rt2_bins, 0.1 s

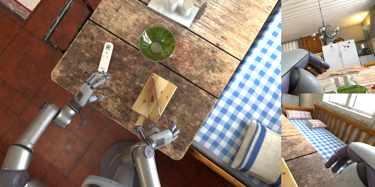R 586 17 990, 37 11 -92, 50 -86 9, 77, tips 16 5 136, 27 98 138, 6 98 138, -16 98 134. L 616 356 1001, 65 -42 -63, -74 -14 -66, 106, tips 17 13 136, 28 -115 137, 5 -116 138, -18 -116 134. Camera 608 138 1847, 7 6 -100, 48 -88 -1

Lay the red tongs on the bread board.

0 118 116 133 128 128 128 69 128 128 128 128 128 128 128 128 128 128 128 128 128 128 128 128 128 128 0 128 128 128 128 128 128 128 128 128 128 128 128
